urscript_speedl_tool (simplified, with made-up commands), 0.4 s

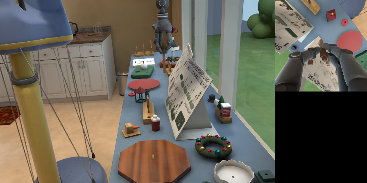R 136 271 1415, 0 100 0, -64 0 77, 2, tips 0 -13 176, 15 11 177, -15 12 178. Base. Camera 570, -3 35 94, 100 8 0

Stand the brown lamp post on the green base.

speedl(in_tool([-0.064, 0.230, -0.004, -0.02, -0.02, 0.06]), a=5)
rq_move(255)
set_thumb([0.000, 0.000, 0.000])
set_index([0.000, 0.000, 0.000])
set_middle([0.000, 0.000, 0.000])
set_base([0.000, 0.000, 0.000])
